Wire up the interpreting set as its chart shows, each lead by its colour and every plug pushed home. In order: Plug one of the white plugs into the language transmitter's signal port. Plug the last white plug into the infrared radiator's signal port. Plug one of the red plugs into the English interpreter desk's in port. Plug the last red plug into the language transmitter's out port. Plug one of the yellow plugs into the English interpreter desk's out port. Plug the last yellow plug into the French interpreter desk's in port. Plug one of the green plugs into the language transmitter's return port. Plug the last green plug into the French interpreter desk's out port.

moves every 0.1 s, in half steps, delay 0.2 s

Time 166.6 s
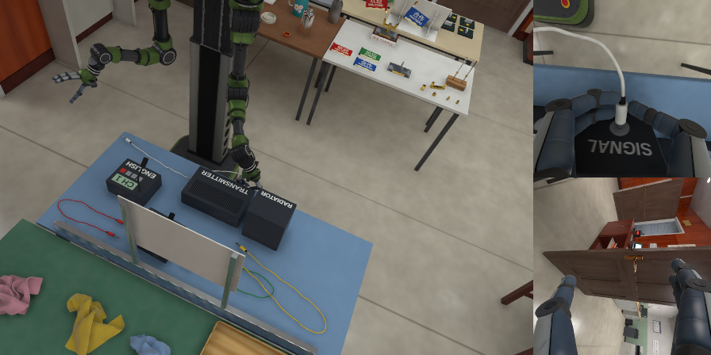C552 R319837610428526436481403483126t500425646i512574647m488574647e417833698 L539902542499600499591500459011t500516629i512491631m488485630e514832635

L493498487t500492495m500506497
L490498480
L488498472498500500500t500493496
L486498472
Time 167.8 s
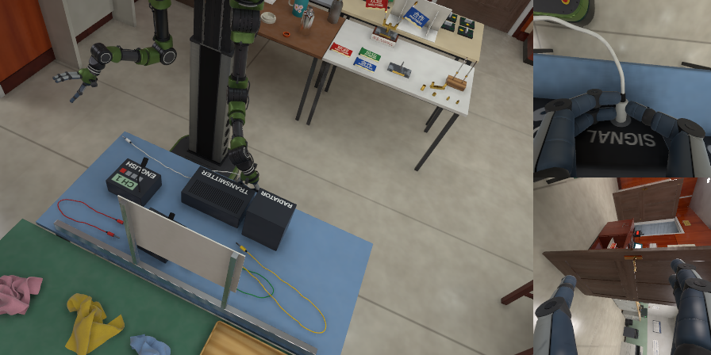C552 R319837611428526436481403483126t500425646i512574647m488574647e417833697 L538902538499600499591500460007t500512627i512490630m488487630e514831631

L500498502
hold
L498500502
hold
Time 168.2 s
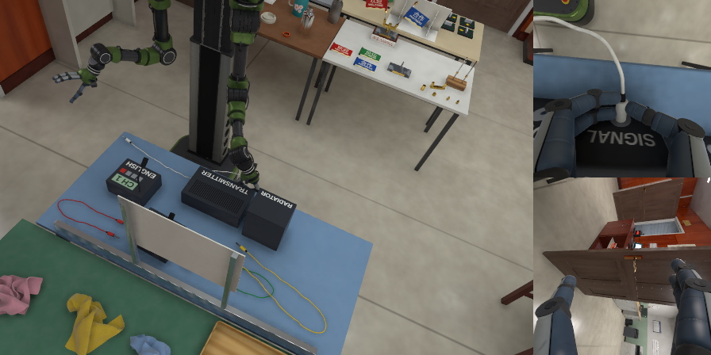C552 R319837610428526436481403483126t500425646i512574647m488574647e417833697 L538902539499600498591500459007t500512627i512490630m488487630e514832632

hold
Lt500497499i500503499m500503499
Lt500499500i500501500m500501500
Lt500501500i500498500m500499500
Lt500503500i500497500m500497500
L500500502t500504500i500496500m500496500
Lt500509500i500489500m500492500
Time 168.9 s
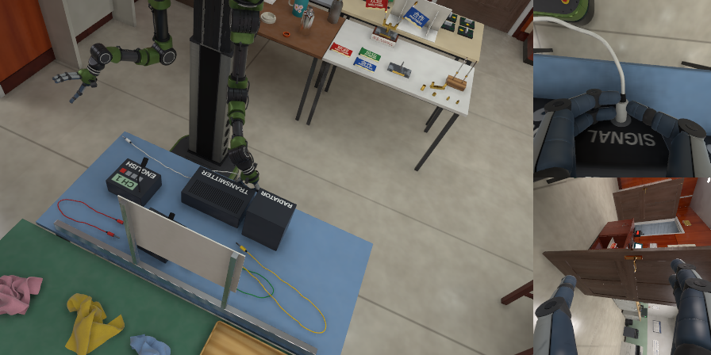C552 R319837610428526436481403483126t500425646i512574647m488574647e417833697 L538902539499600498591500459010t500514628i512489630m488485630e514832632

Lt500511501i500489500m500492500
Lt500507501
hold
Lt500500501
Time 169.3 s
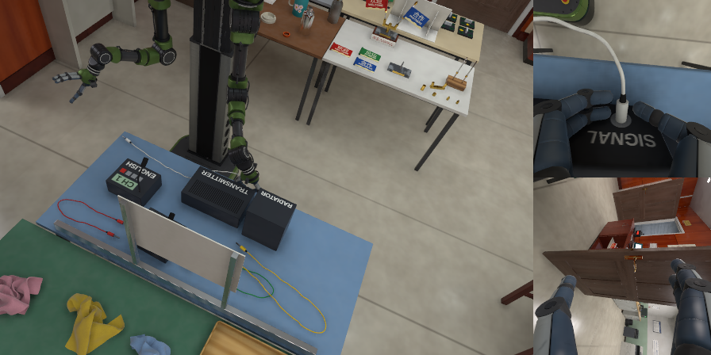C552 R319837610428526436481403483126t500425646i512574647m488574647e417833698 L538902539499600498591500459030t500525629i512478630m488477630e514832632

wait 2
L501486506
L504470509
L505452515
L502442520500502500500
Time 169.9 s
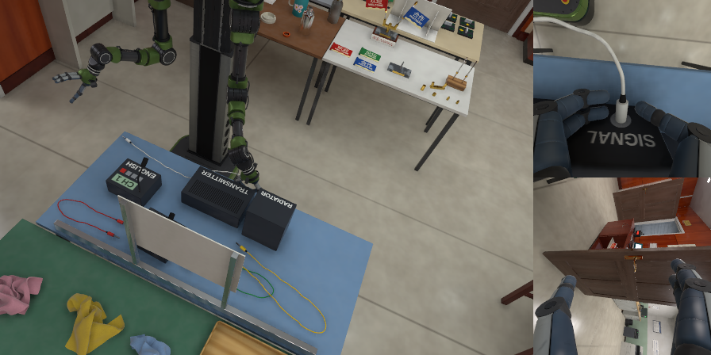C552 R319837610428526436481403483126t500425646i512574647m488574647e417833698 L538901539499600498591500459031t500525629i512477630m488476630e514832633

L483438526500510500500
L461440530502518500500
L432444538502528502500
L410446540502536502500
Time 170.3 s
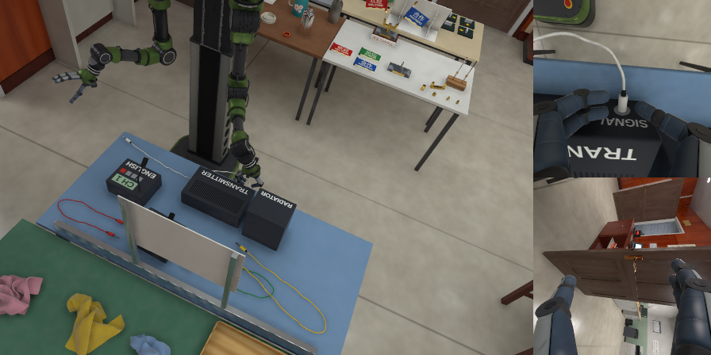C552 R319837610428526436481403483126t500425646i512574647m488574647e417833698 L537891542499600498590500457031t500525630i512477630m488476630e513833638

L394452543503540504500
L386458542503540504500
L382464543503540506500
L380468542503540507500
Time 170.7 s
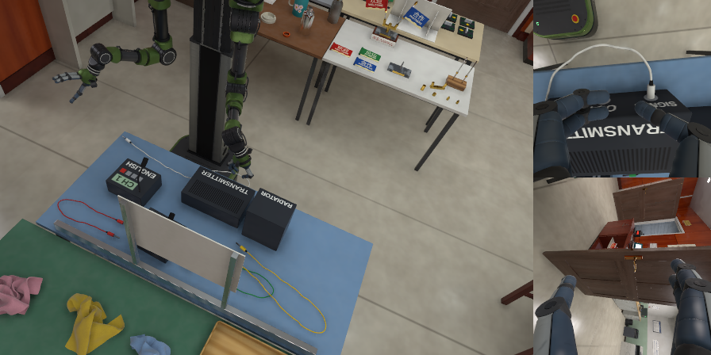C552 R319837610428526436481403483126t500425646i512574647m488574647e417833698 L521882549498600500579501439031t500525630i512476630m488476630e513833647

L378472542503540507500
L378476542502538508500
L376482542502538508500
L376486542502538510500
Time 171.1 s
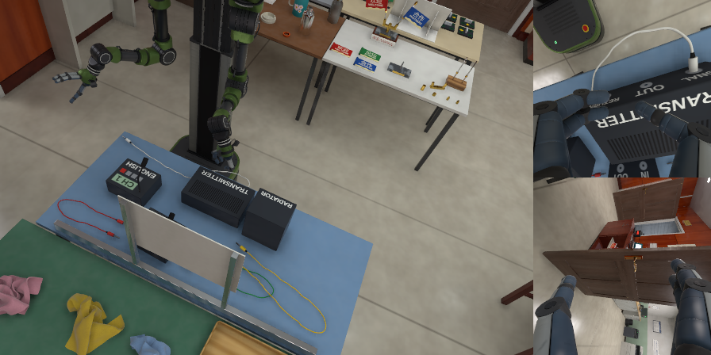C552 R319837610428526436481403483126t500425646i512574647m488574647e417833697 L500876556496600502562504422031t500525630i512476630m488476630e514833652

L376488542502538510500
L376492544504538509500
L377494546502536508500
L375498547502536508500
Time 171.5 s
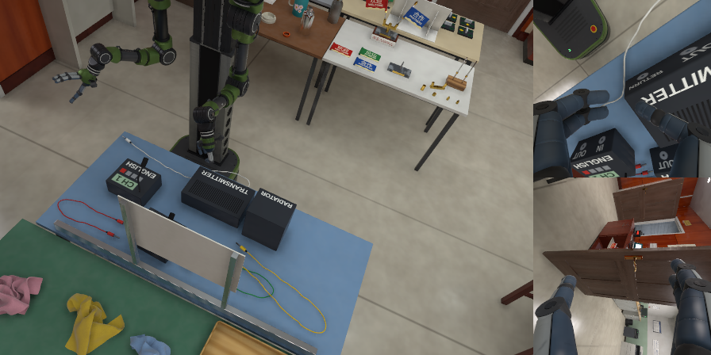C552 R319837610428526436481403483126t500425646i512574647m488574647e417833697 L478874564492600504542507410031t500525630i512476630m488476630e515833652

L375500547502536508500
L375500547502538508500
L377502546502538508500
L377504546502536508500
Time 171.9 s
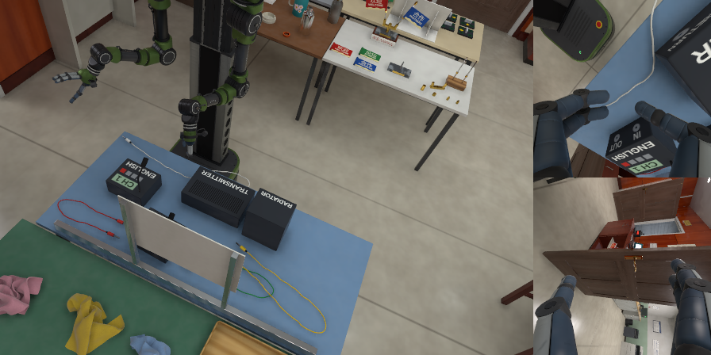C552 R319837610428526436481403483126t500425646i512574647m488574647e417833697 L456873572490599507521509403031t500525630i512476630m488476630e513833649

L377508548502536508500
L377510550500536508500
L380516552500536508500
L380520552500534508500
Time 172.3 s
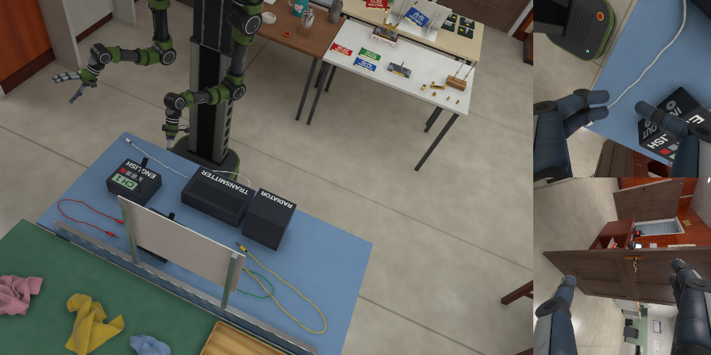C552 R319837610428526436481403483126t500425646i512574647m488574647e417833697 L434874580489599510498509400031t500525630i512476630m488476630e507833644

L382524553502534508500
L382530553502534508500
L386536555500536508500
L388540554498538509500
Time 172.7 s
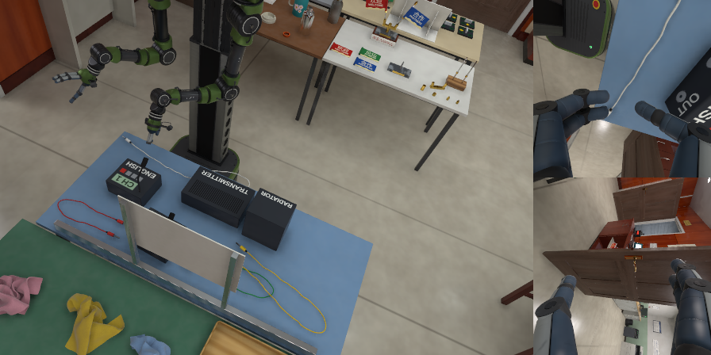C552 R318837610428526436481403483126t500425646i512574647m488574647e417833698 L413878589487598512477509403031t500525630i512476630m488476630e498832641

L392546554495538507500
L396550553495536507500
L413556545495532507500
L434556537495526507500
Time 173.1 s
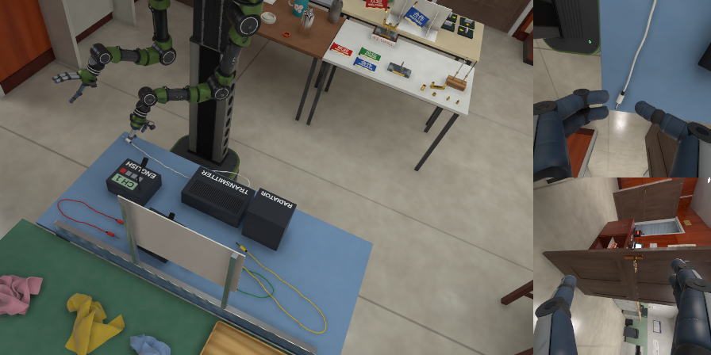C552 R318837610428526436481403483126t500425646i512574647m488574647e417833698 L393886599487598514455506411031t500525630i512476630m488476630e487829639

L462550524497516505500
L482540514499508504500
L495524505
L500510502500502502500
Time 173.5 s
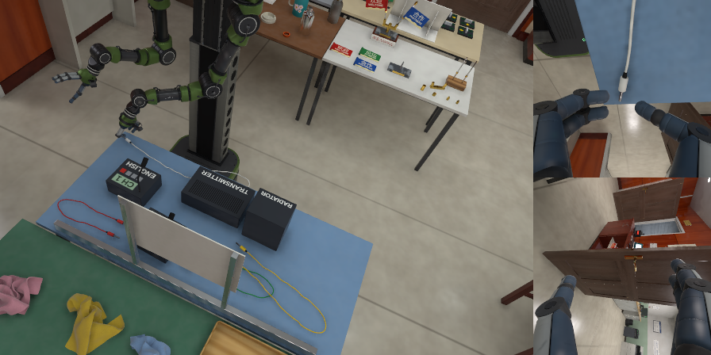C552 R318837610428526436481403483126t500425646i512574647m488574647e417833698 L382895605487598513443503418031t500525630i512476630m488476630e481827638

hold
hold
hold
hold
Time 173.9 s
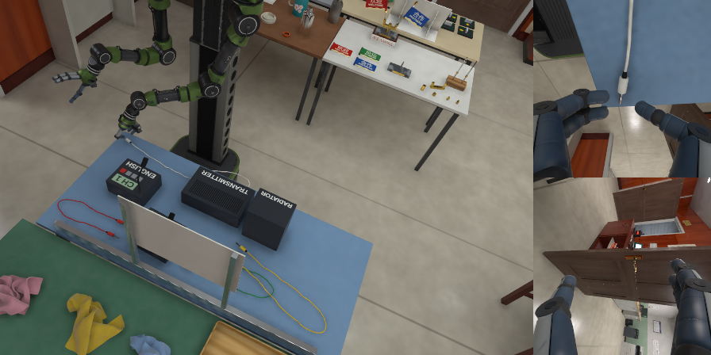C552 R318837610428526436481403483126t500425646i512574647m488574647e417833698 L382897605486598514442503419031t500525630i512476630m488476630e481827638

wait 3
L504508499
L504520499498502500500
L504534499498504500500
L504542499498506500500
L504542501
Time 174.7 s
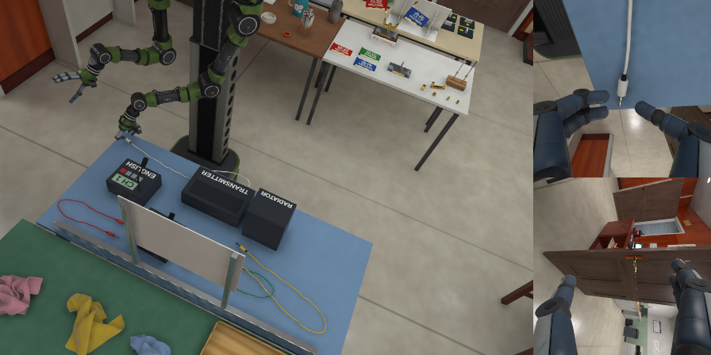C552 R318837610428526436481403483126t500425646i512574647m488574647e417833698 L382900605486598513441502419031t500525630i512476630m488476630e481827638

L504536501500504500500
L502528502
L502524502
hold
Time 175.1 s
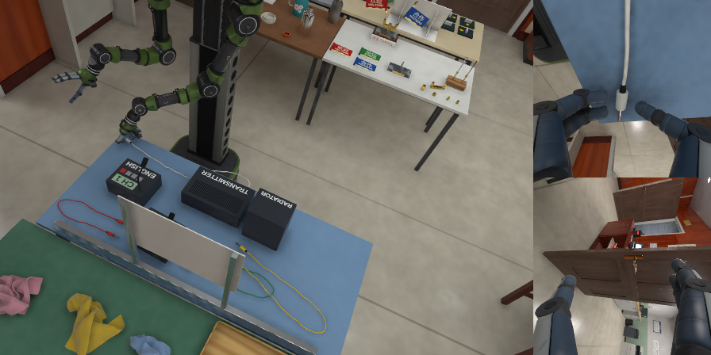C552 R318837610428526436481403483126t500425646i512574647m488574647e417833698 L382907605487598513439503421031t500525630i512476630m488476630e479826637

hold
L504504501t500501501
hold
Lt500502501
Lt500497501i500504501m500504501
Lt500496501
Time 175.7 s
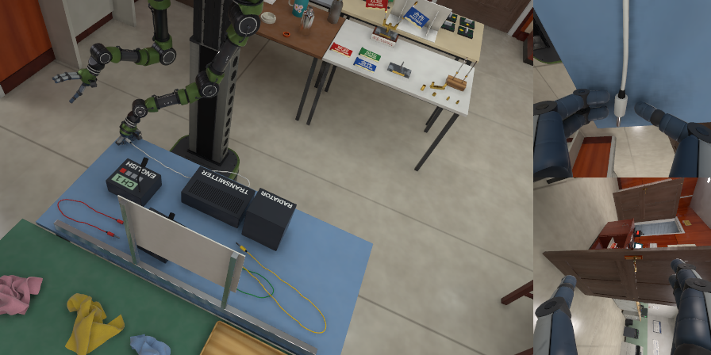C552 R318837611428526436481403483126t500425646i512574647m488574647e417833698 L382909605486598513439502421030t500524629i512477630m488476630e478826637

Li500504500m500505500
Lt500496500i500505500m500505499
Lt500496500i500505500m500505499
Lt500496500m500505500
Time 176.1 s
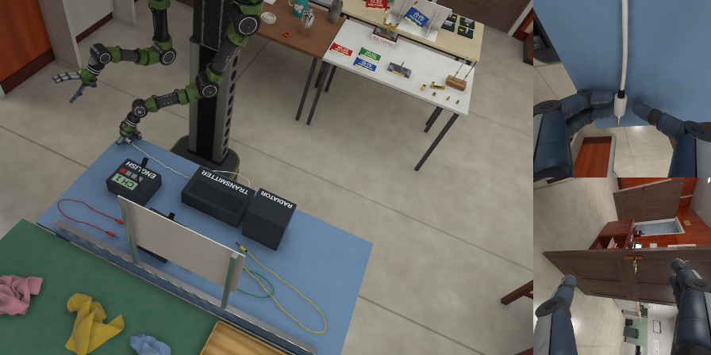C552 R318837610428526436481403483126t500425646i512574647m488574647e417833698 L382909604486598513439502421021t500520629i512481630m488481631e478826637

Lt500496501i500504501m500505501
Lt500496501i500504501m500504501
Lt500496501i500504501m500505500
Lt500500499i500500499m500501499
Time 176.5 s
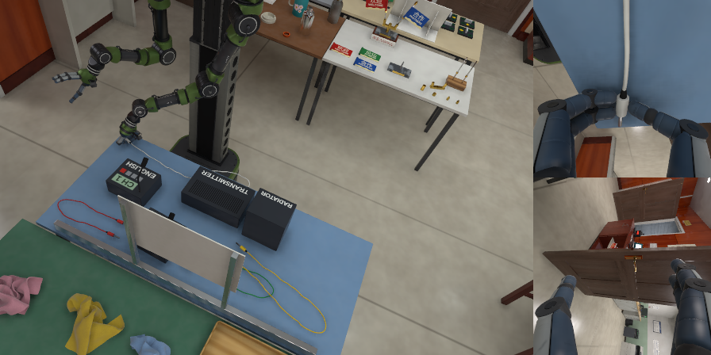C552 R318837611428526436481403483126t500425646i512574647m488574647e417833698 L382909605487598513439502421012t500515629i512486630m488486631e478826637

L505496503t500498498i500501499m500502498
L504486501t500497497i500502498m500503497
L502472502t500496498m500503498
L502464502
